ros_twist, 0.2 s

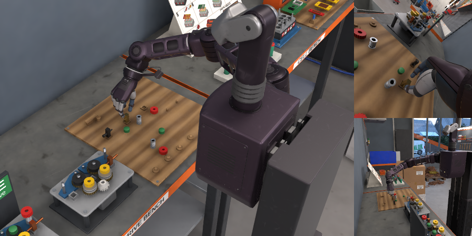R 544 -179 935, 0 0 -100, 1 100 0, 12, tips 13 22 104, 13 57 105, 6 36 62, -8 33 56, -18 33 49. Base. Camera -275 717 1990, 42 -61 -67, -81 -59 3

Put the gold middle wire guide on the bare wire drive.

twist: {linear: {x: 0.002, y: -0.002, z: -0.029}, angular: {x: 0.00, y: 0.00, z: 0.00}}
gripper: {position: 0.013}
thumb: {thumb_x: 0.000, thumb_y: 0.000, thumb_z: 0.000}
index: {index_x: 0.000, index_y: 0.000, index_z: 0.000}
middle: {middle_x: 0.000, middle_y: 0.000, middle_z: 0.000}
ring: {ring_x: 0.000, ring_y: 0.000, ring_z: 0.000}
little: {little_x: 0.000, little_y: 0.000, little_z: 0.000}
cmd_vel: {linear: {x: 0.000, y: 0.000}, angular: {z: 0.00}}
